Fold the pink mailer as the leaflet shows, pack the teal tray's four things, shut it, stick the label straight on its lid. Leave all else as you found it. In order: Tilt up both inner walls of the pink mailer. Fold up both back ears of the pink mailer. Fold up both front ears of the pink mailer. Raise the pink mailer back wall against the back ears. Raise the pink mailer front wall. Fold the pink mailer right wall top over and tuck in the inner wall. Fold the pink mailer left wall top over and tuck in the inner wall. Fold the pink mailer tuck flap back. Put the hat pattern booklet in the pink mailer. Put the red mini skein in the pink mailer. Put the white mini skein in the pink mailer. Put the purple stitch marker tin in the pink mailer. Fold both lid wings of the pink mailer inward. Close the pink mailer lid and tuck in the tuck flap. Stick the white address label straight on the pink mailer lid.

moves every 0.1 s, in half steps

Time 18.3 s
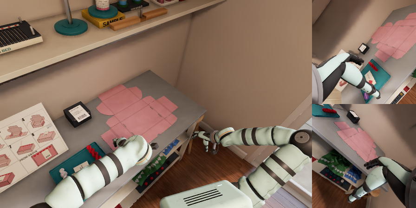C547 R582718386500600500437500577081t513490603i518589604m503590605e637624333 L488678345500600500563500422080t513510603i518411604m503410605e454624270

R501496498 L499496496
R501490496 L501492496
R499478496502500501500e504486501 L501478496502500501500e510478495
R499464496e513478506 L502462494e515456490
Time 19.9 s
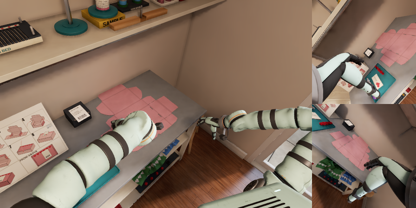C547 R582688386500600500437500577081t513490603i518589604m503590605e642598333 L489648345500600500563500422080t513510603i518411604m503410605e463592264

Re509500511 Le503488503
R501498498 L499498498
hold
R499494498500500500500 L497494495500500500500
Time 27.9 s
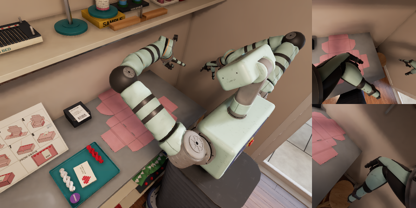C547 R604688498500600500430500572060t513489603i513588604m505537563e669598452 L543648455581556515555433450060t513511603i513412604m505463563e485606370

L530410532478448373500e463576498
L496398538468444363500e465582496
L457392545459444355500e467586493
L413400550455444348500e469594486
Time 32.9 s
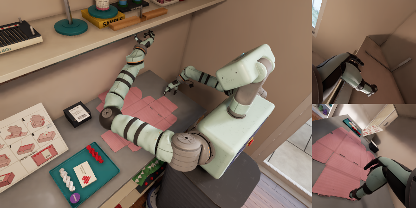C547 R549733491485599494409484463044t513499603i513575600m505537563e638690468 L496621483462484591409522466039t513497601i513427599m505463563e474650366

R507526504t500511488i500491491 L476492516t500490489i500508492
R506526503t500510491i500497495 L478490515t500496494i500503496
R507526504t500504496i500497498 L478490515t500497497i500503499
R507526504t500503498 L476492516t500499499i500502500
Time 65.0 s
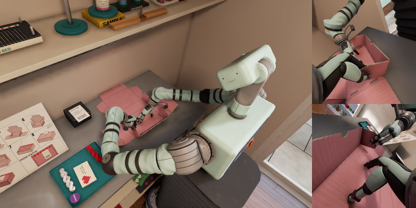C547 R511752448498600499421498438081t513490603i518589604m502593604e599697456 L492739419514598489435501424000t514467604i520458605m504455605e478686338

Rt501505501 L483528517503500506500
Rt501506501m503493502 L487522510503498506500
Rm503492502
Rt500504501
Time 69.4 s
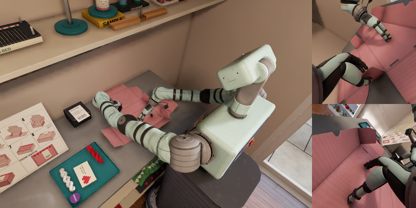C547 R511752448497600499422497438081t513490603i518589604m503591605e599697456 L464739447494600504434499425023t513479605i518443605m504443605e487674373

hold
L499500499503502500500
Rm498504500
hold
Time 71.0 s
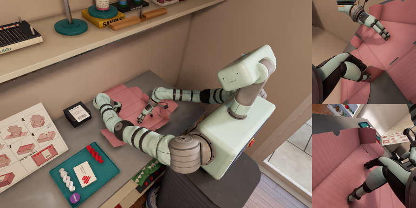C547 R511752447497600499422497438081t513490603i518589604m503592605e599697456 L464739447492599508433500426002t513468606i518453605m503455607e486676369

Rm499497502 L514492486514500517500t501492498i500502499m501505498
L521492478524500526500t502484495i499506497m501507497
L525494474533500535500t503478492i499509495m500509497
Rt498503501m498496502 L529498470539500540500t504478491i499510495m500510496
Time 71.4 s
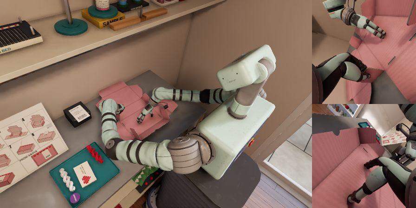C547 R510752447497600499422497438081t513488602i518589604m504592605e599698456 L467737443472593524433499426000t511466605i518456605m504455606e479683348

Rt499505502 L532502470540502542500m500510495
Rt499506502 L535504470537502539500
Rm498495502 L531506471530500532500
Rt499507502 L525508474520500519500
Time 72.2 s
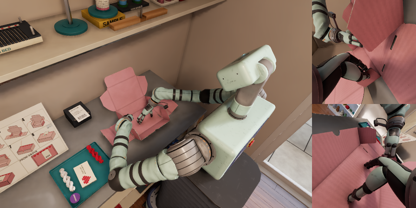C547 R511752447498600499422498438081t513490603i518589604m504592605e599697456 L477740434449572547433500426000t510466605i518456604m502456606e485696326

Rt499508501 L513520487473500471500e482478522
Rt499507501m498492502 L510520490473500471500
Rt499506501 L506518494477500475500t507479491
Rt499505500m498491502 L503516494483500483500
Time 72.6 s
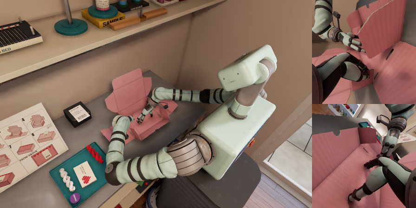C547 R511752447498600499422498438081t513491603i518589604m503592604e598697455 L480744431464588533433500426000t510466605i518456604m502456606e482691330

Rt499504500m499490503 L501514496490500490500
hold
Rm499489503
hold
Rm499489503
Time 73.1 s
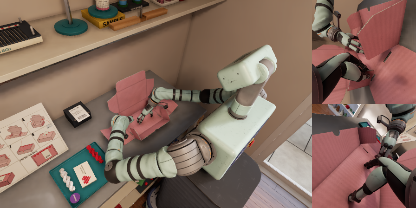C547 R510752447498600499422498438081t513491603i518589604m503591605e598697455 L480745430468590530433500426000t511466605i518456604m502456605e481690331

hold
Rm499488503
Lt508478491
hold
Rm499487503
hold
hold
Rt500503501
Rm499487503
hold
Rm499487503
hold
Rm499487502
hold
Rm499486502
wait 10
Rm499486503
Rt501504500 Lt509478490
hold
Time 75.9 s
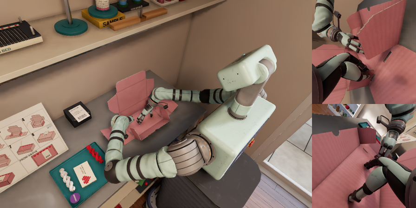C547 R510751447497600499422497438081t513491603i518589604m503590605e598697455 L480745430468590530432500426000t511466605i518456604m502456606e481690331

Rt501504501
Rt501504501
Rm499485502
hold
Rm499485502
hold
hold
hold
hold
hold
hold
hold
hold
hold
hold
Rm499484503
hold
hold
hold
Rm499484502
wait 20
Rt501504501
hold
Rt501506503i500499501m500487502 Lt507477490i499511495
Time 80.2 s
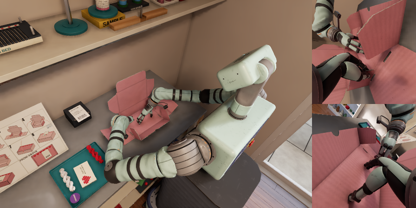C547 R510751447497600499422497437081t513491603i518589604m503590605e598697455 L480745430468590530432500426000t512466605i518456605m502456606e481690331

Rt500514503i500494501m500490500 L500508500t508472485i499515492m503511494
Rt500518502i500489501m500487500 L501516499t508471484m503512494
Rt500515501i500486501 L503520497m501511495
Ri500488500m500485501 L503520497t508471485i500514493m499510496
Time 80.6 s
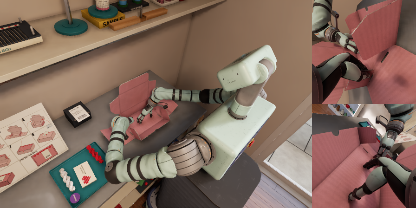C547 R510752447499600500422499438081t513493604i518583605m503589604e598697455 L481747430468590530432500426000t512465605i516456604m503456606e482691331

R506492503t500514500i500486500m500485501 L501516499m502512494
R504454501t500513500i500486500m500486501
R498428490500516500500i500495500m500488500e519494518 Li499515492m499511494
R502428475501536504500t500508500i500499500m500499500 Lm497509495
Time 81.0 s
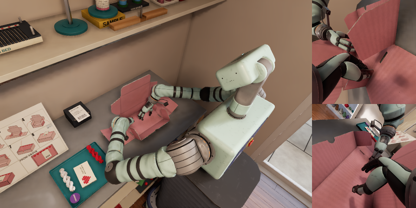C547 R510743447500600500419500442049t513508604i518568605m503572605e600696458 L481748430468590530433501426000t513465605i518456604m506456606e482692330

R505434466500548506500t501517499i500493500m500498500 L500510497
R505436463500550506500t500504500i500497500m500497500 Lm501511495
R506448456500550506500m500495500
R509464445500552506500m500495500
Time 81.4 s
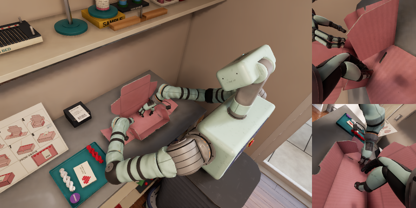C547 R511731440496600502405497470037t513518604i518564605m503569605e606699458 L481748430468590530433500426000t512465604i518456604m504455606e482692330

R513484438500552506500e508546440
R517502436500552506500e509554422
R520514436500550506500e508550414
R520520436501550504500e504538424
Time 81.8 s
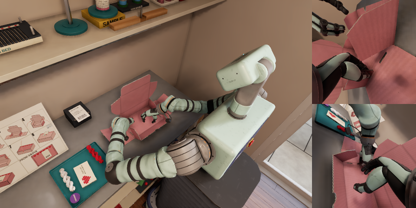C547 R515730425493600505401492514039t513514604i518565605m503566605e608709442 L481748430468590530433501426000t512465604i518456604m504455606e482692331

R516532443501552504500e502530429
R513546455500552506500
R509554473500550506500
R504560490501550504500
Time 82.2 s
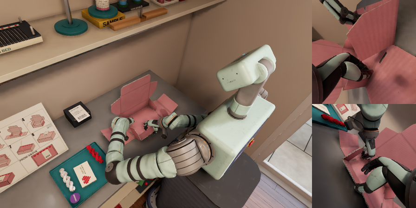C547 R518739415492599508414489550039t513514604i518565605m503566605e610716425 L481748430468590530433501426000t512465604i518456604m504455606e482692331

R493542507501534504500 Lt510472485i499515493m501512494
R482508522501514501500
R476484527e476490516
R476474527
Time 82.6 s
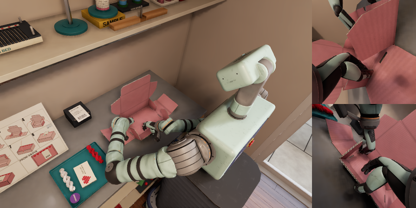C547 R514744418492599510424487563040t513513604i518565605m503566605e606716421 L481748430468590530433501426000t513465605i516456604m507456606e482692331

R476474530
R476478527
R478482526
R479486524
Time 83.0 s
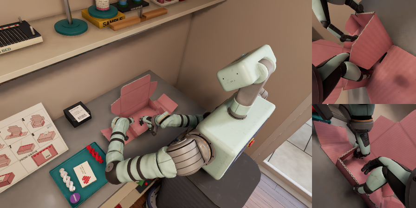C547 R510740424492599510423488563042t513511604i518565605m503566605e601713424 L481748430468590530433501426000t512465605i516456604m507456606e482692331

R482492522t500505500 L501510499504500507500
R488498516 L503512497514500517500
R492498509t500508500 L506512494520500525500i500514494m497512493
Rt500509500 L506512494523500528500
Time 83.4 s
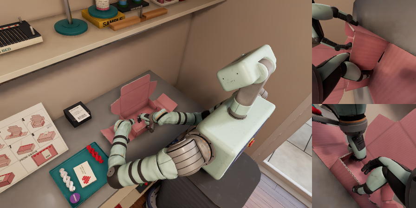C547 R506738428492599510423488563045t512508604i518565605m503566605e599712426 L481748430458582538433500426000t512465605i517456605m507455606e485695327

Rt500510500 L504512496522500527500
R501500501t501510500 L506514494517500520500t503472486i495514493m496511494
Rt501510500 L504512496510500513500
L501512496
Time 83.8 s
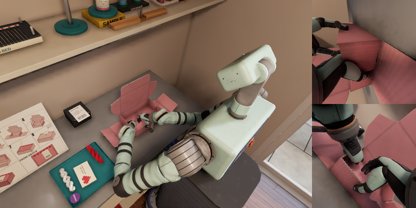C547 R506738428492599510423488563041t512512605i518565605m503566605e599712426 L481748430448570549433501426000t512466605i521456605m502456606e491701322

Rt501509499
hold
Rt501507499i500501500m500501500 L500510497
R499478501t501501500i500507500m500507500 L500512497507500510500
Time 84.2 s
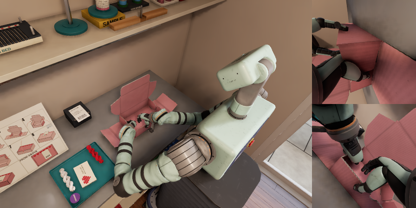C547 R506738428492599510423488563040t512513605i518566605m503566605e599712426 L481749429448570548433500426000t511466605i521456605m501456606e491701322

R500450503t501499500e492498500 L501512496516500518500
R523448522500488503500t501499500i500505500m500505500e519500529 L501514496516500518500
R553464551500474503500t500499500e562500577
R572476567500464503500t500496500e588490602
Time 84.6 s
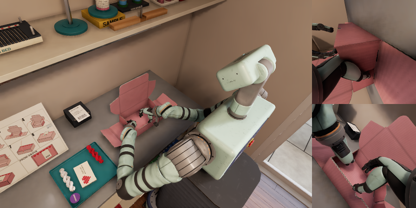C547 R509730431490599509420487558048t513512605i518572605m503572605e604712433 L481748430444565551433500426000t512466605i521456605m501456606e494703321

R575480572499462504500t499495500e598478603 L500518494507502510500
R575480572499462504500e603464597
R575480570500462503500e605450593
R570484571500462503500e603434586
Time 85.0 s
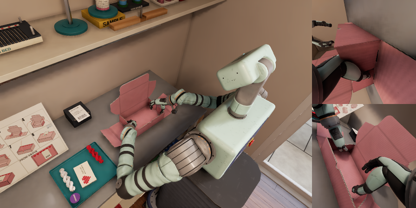C547 R525726447485599506407484533052t513507605i518572605m503572605e626704455 L481748430444565551433500426000t512466605i521456605m501456606e494703320

R566490575500462503500
R555500584499462504500
R544512590499462504500
R534520594499462504500e532422548
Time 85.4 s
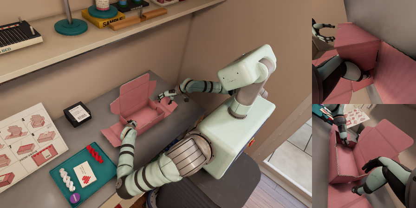C547 R539726464481598501402481505053t513507605i518572605m503572605e643687469 L482748430444565551433500426000t512466605i521456605m501456606e494703320

R530522596500464503500e510442535 L498518493
R528526594500464503500e493474518
R527532590500464503500
R517552563500462506500
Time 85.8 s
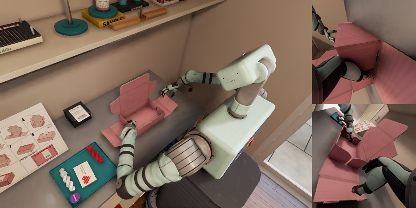C547 R546733488479598494405478476053t513507605i518572605m503572605e643680474 L482748430444565551433500426000t512466605i521456605m501456606e494703320

R508578530500462506500
R500564506501474504500
R497526497
R500502497501498499500
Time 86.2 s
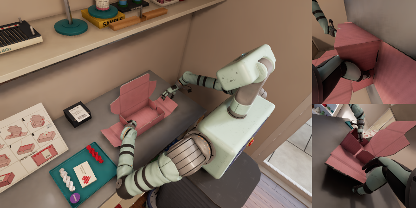C547 R547745492477597489413475458053t513507605i518572605m503572605e634688471 L482748430444565551433500426000t512466605i521456605m501456606e494703320

hold
hold
hold
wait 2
R496498496
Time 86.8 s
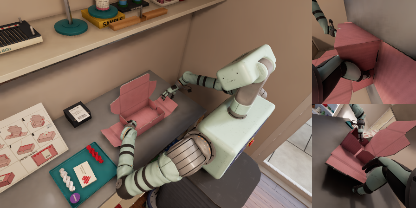C547 R547745492478597489413475458053t513507605i518572605m503572605e634688471 L482748430444565551433500426000t512466605i521456605m501456606e494703320

hold
hold
R485482475
R472470454501502499500
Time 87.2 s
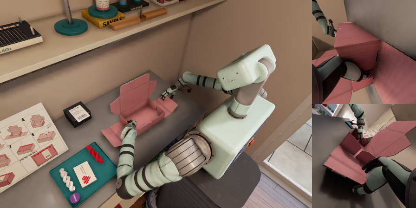C547 R546744490478597489413475458053t513507605i518572605m503572605e634687471 L482748430444565551433499426000t512466605i521456605m501456606e494703320

R467472451
R463476458500502500500
R464480465
R467478471t501502500
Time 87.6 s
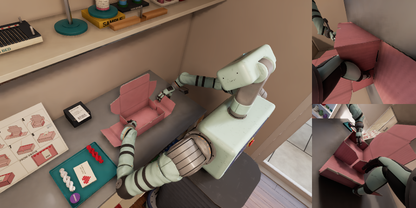C547 R538739481478597490412476459054t512505605i518572605m503572605e633686472 L482748430444565551433500426000t512466605i521456605m501456606e494703320

R468472469
R467466468
R466464467t502504500
R464466462t502505500
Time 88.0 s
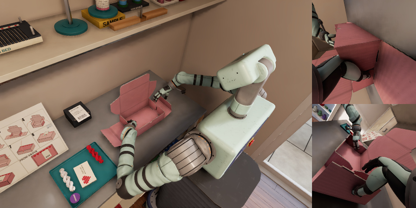C547 R532733475478597490412476459056t511504604i518572605m503572605e630684474 L482748430444565551433499426000t512466605i521456605m501456606e494703320

R458468460
R457476458t503505500
R455484457t503505500
R457492458t503505500
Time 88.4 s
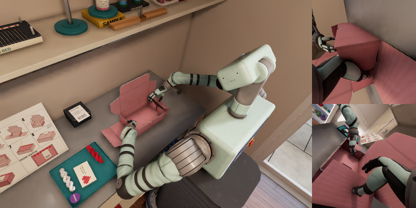C547 R524728468478597490412476459054t512506604i518572605m503572605e623683474 L482748430444565551433499426000t512466605i521456605m501456606e494703320

R463500464
R470504471
R477510478
R484506482
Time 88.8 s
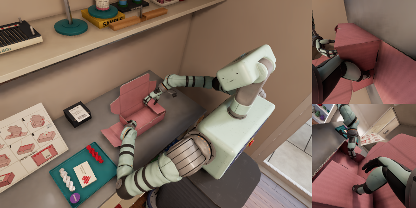C547 R516729461478597490412476459049t514510604i518572605m503572605e617684473 L482748430444565551433500426000t512466605i521456605m501456606e494703320

R494474492t501499500e496484510
R507442504t501498500
R539444526497496506500t500498500
R569462544493490510500t500498500
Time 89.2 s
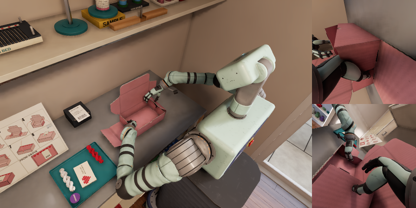C547 R517721461478597490412475459050t514509604i518572605m503572605e620680476 L482748430444565551433500426000t512466605i521456605m501456606e494703320

R582472554492488511500
R582476557493488510500t499498501
R580488561495488511500
R577498564495488511500t499500500
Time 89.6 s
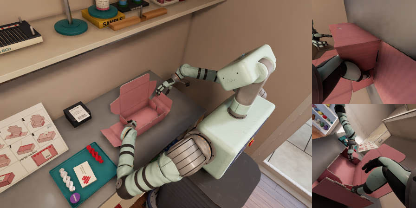C547 R536716475470594482419465452053t514506605i518572605m503572605e636679476 L482748430444565551433500426000t512466605i521456605m501456606e494703320

R575510567493490510500
R567526563493490510500
R547554543493488510500
R526574522493490510500
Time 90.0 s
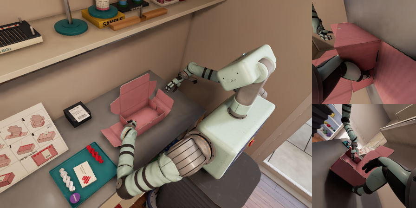C547 R550722487464590474427456448052t513507604i518572605m503572605e640682473 L482748430444565551433499426000t512466605i521456605m501456606e494703320

R510554507497494506500
hold
hold
hold
